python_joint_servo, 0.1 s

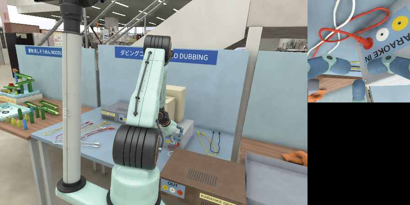R joints -16 32 120 -103 27 100, 519 49 104, 52 -29 -80, 84 30 44, 25, tips 0 -20 133, 18 11 133, -18 10 133. Torso joints 295. Base. Camera -430 -239 622, 87 41 -29, 44 -90 4
arm.servo_j([-0.287, 0.557, 2.097, -1.794, 0.476, 1.747])
arm.gripper.move(0.025)
arm.move_thumb(0.000, -0.020, 0.133)
arm.move_index(0.018, 0.011, 0.133)
arm.move_middle(-0.018, 0.010, 0.133)
torso.move(0.295)
base.move(0.000, 0.000, 0.000)

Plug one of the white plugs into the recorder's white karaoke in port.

arm.servo_j([-0.279, 0.545, 2.088, -1.727, 0.445, 1.704])
arm.move_thumb(0.000, -0.021, 0.133)
arm.move_index(0.018, 0.010, 0.133)
